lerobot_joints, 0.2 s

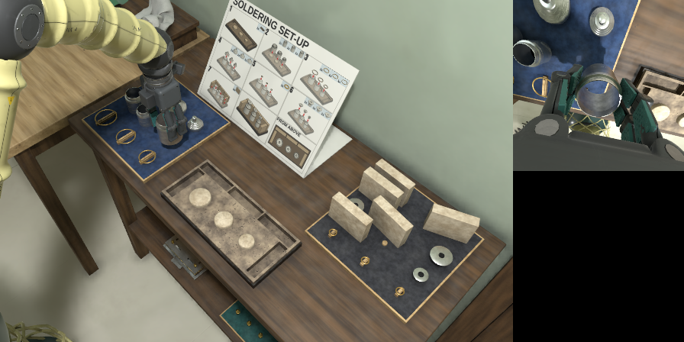R joints 145 -4 18 102 -10 -44 34, 722 -31 105, 0 0 -100, -17 -99 0, 57. Torso joints 505. Camera 199 -687 977, 49 36 -79, 60 -80 0
{"j1.pos": 145.4, "j2.pos": -4.2, "j3.pos": 17.9, "j4.pos": 102.5, "j5.pos": -10.0, "j6.pos": -43.6, "j7.pos": 34.2, "grip.pos": 51, "t1.pos": 505.3}

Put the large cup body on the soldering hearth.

{"j1.pos": 147.9, "j2.pos": -1.7, "j3.pos": 16.4, "j4.pos": 106.2, "j5.pos": -10.8, "j6.pos": -43.0, "j7.pos": 32.6, "grip.pos": 48, "t1.pos": 505.3}
